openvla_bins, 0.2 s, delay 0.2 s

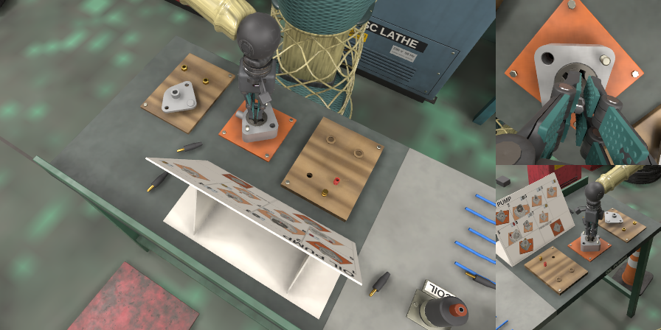R 21 -147 891, 0 46 89, -100 -7 3, 7. Camera 824, 0 -45 -89

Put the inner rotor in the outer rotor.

128 129 131 128 128 128 1
